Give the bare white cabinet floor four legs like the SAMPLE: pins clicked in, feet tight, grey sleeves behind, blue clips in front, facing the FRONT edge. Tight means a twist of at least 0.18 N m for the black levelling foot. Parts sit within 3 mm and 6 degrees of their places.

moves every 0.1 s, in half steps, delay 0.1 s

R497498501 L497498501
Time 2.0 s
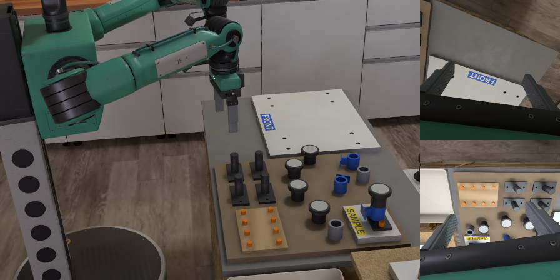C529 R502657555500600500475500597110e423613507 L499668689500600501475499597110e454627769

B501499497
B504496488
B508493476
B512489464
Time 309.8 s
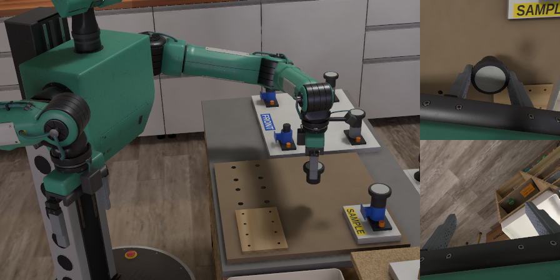C529 R434657456500600500546500589110e343615473 L560703573501600500490500401055e543669660

L491474607501436503500e498472602
L490482609502436501500e492474601
L489488611502436501500e484486603
L490494609501438503500
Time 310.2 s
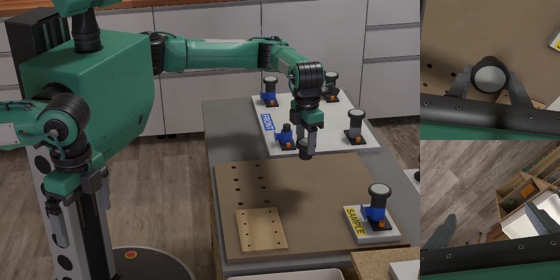C529 R434657456500600500546500589110e343615473 L557699595501600500537500407055e542662683

L492498610501438503500
L492502610502436501500
L492502610500436500500
L490502609500438500500
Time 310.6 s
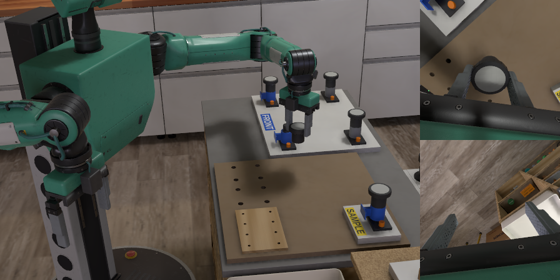C529 R434657456500600500546500589110e343615473 L556699619500600500576499435055e536662705

L490504609501438503500
L491504603501440503500
L491504594502444501500
L493506578502454501500
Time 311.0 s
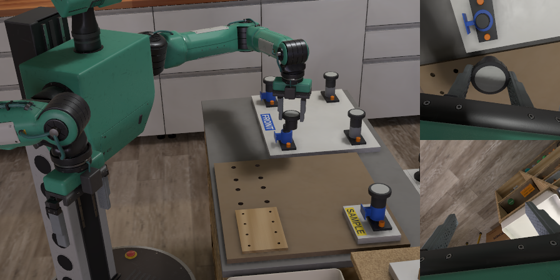C529 R434657456500600500546500589110e343615473 L554700642500600499597500476055e524660726

L495508559500466500500
L496506537500478500500
hold
L499500502
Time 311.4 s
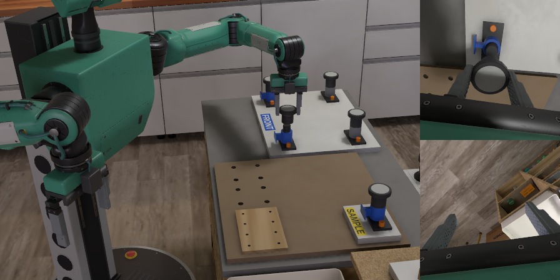C529 R434657456500600500546500589110e343615473 L553701652500600500600500498055e515658737

hold
hold
hold
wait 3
L497508517500494500500
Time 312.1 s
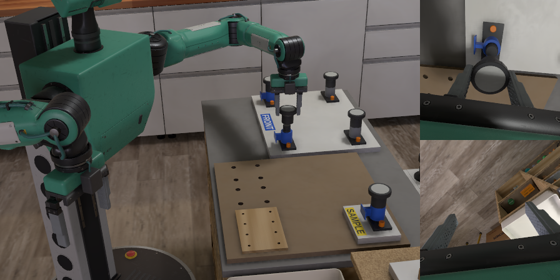C529 R434657456499600500546500589110e343615473 L553702652500600500600500498055e515658737

L497518530500488500500
L499520527500486500500
L498518515500486500500
L499518506500486500500
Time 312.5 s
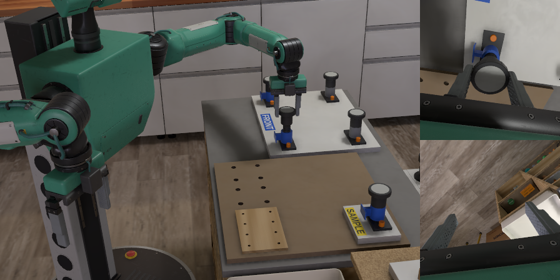C529 R434657456500600500546500589110e343615473 L553705657500600500600500506055e512657740

L499516502501488498500
L499510502501492498500
hold
hold
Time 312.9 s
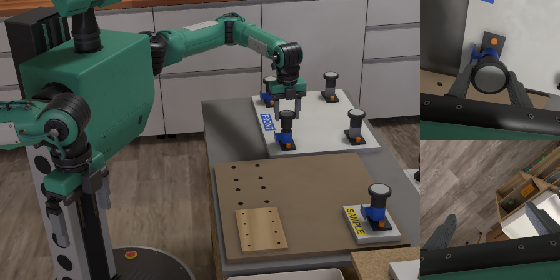C529 R434657456499600500546500589110e343615473 L553708657500600500599500514055e511658741

L497498501
hold
L497502501
L499506502
L499506502
L499504502500508500500
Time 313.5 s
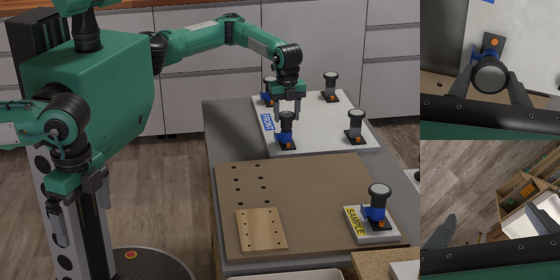C529 R434657456499600500546500589110e343615473 L553710657500600500599500514055e511658741

L497502501500546500500
L499502502499586502500
L499502502499606502500e504494497
L499502502500612500500
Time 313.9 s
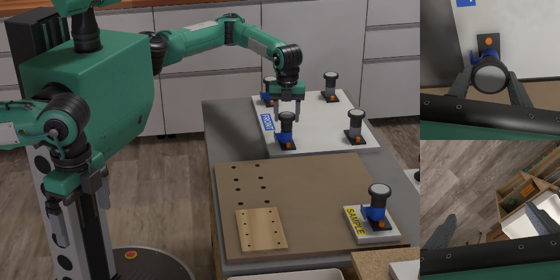C529 R434657456500600500546500589110e343615473 L553710657500600500596500471055e511658741

L499502502500612500500
L499502502500610500500
L499502502500610500500
L499502502500610500500
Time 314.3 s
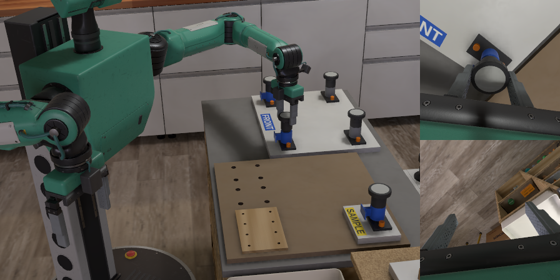C529 R434657456500600500546500589110e344615473 L553710657500600500543500410055e511658741

L500502500500612500500
L500502500500612500500
L500502500498610499500
L500502500499610497500e500498500
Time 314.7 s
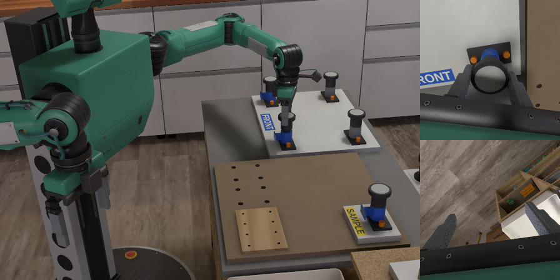C529 R434657456500600500546500589110e344615473 L553710657500600500463500407055e511658741

L500502500499612497500
L499502502500612500500
L500502500498610499500
L500502500498610499500
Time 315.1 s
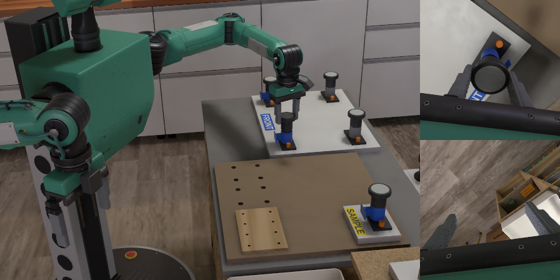C529 R434657456500600500546500589110e343614473 L553710657500600500406500465055e511658741

L498502499498610499500e504494497
L498502499498610499500
L498502499498612499500
L497502501498612499500
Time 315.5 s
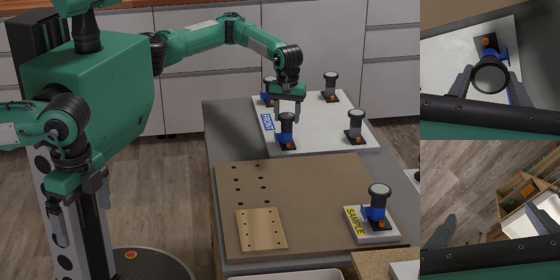C529 R434657456500600500546500589110e344615473 L553710657500600501411500545055e511657741

L497502501498612499500
L497502501497610501500
L498502499497610501500
L497502501498610499500
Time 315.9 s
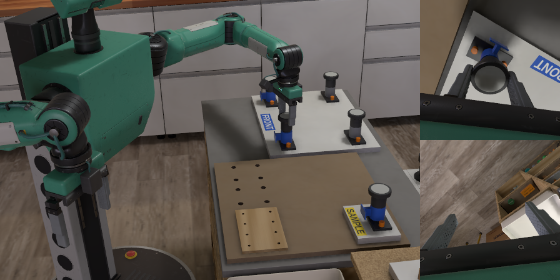C529 R434657456500600500546500589110e343615473 L553710657500600501473499596055e511658741

L497504501497612501500
L497504501497610501500e500494500
L497504501497610501500
L497504501497604501500
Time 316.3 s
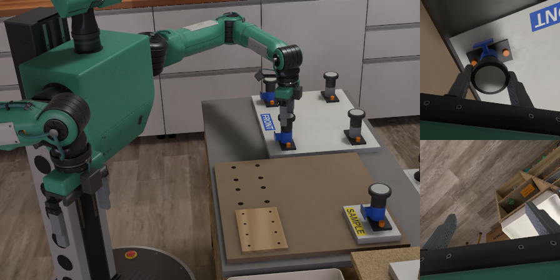C529 R434657456500600500546500589110e343615473 L553710657501600501553499585055e511657741

L497504501497564501500
L497504501499524502500
hold
hold
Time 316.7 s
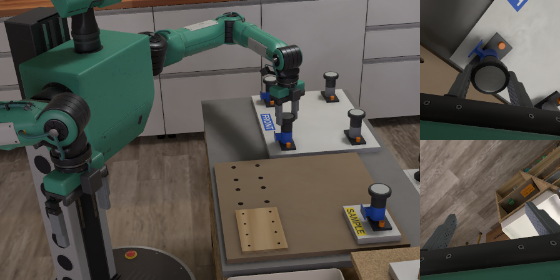C529 R434657456500600500546500589110e343615473 L553710657501600501582499558055e511657741

L499498502500500500500
hold
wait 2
L497500501497490501513
L497502501497482501500
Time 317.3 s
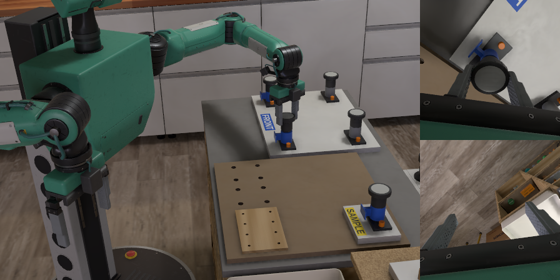C529 R434657456499600500546500589110e343615473 L553710657501600501581499558055e511657740

L497504501499472502500
L499500502499460502500
L499498502500434500500
L497498501500408500500
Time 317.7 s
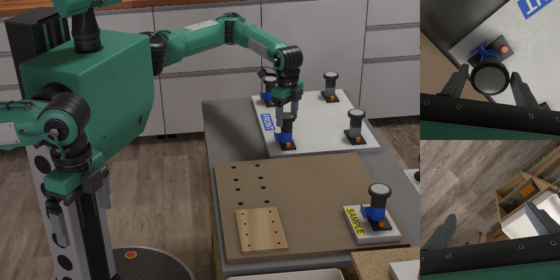C529 R434657456499600500546500589110e343615473 L553711657500600500563500577068e511657741

L497498501500394500500
L499498502500392500500
L500498500500394500500
L498498499499394502500
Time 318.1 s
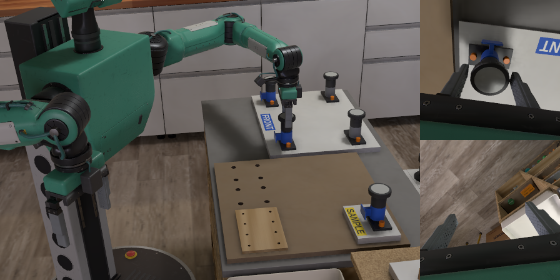C529 R434657456500600500546500589110e343615473 L553711657500600500490500600068e511658741

L497500501499392502500e501498498
L499500502502394501500
L499498502502394501500
L497498501500392500500
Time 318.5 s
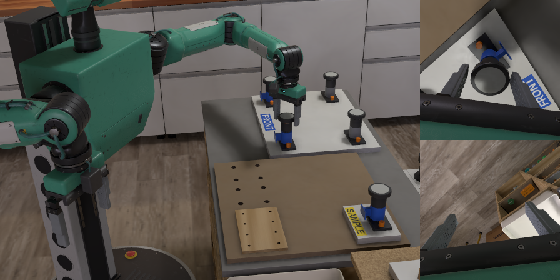C529 R434657456500600500546500589110e343614472 L553711657500600500422500562068e511658741

L497498501500394500500
L499498502500394500500
L500498500500392500500e503496499
L500498500500394500500
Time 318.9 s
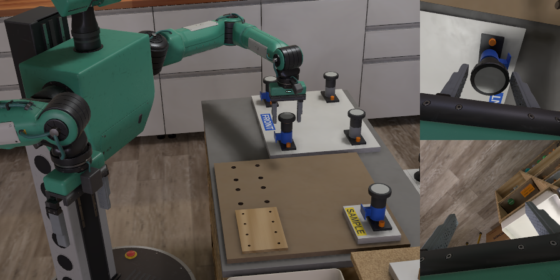C529 R434657456500600500546500589110e343614472 L553711657500600500401500486068e511658741

L497498501500394500500
L497498501502394501500
L499498502502394501500
L500498500500392500500
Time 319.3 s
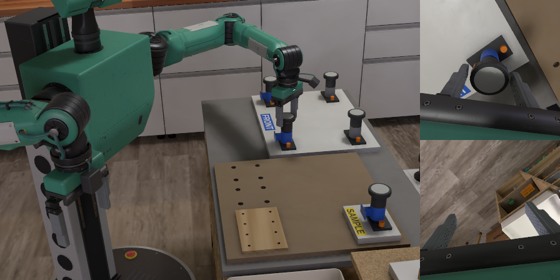C529 R434657456499600500546500589110e343615473 L553711657500600500441500419068e511658741

L497498501500392500500
L497498501500394500500e500498500
L499498502500394500500
L499500502500394500500
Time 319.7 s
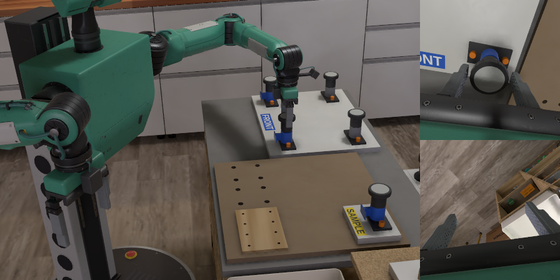C529 R434657456499600500546500589110e343615473 L553710657500600500518500402068e511658741

L499500502502394501500
L498498499502392501500
L498498499500392500500e504496497
L499498502500392500500
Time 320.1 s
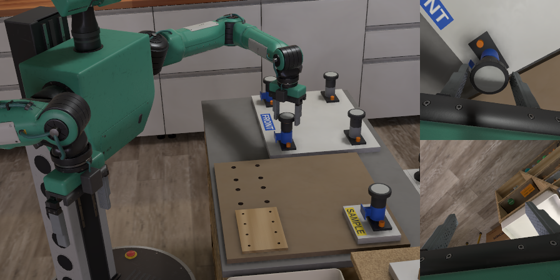C529 R434657456499600500546500589110e343614472 L553711657500600500583500445068e511659740

L499496502500394500500
L497498501499402502500
L497500501499438502500
L499500502500478500500
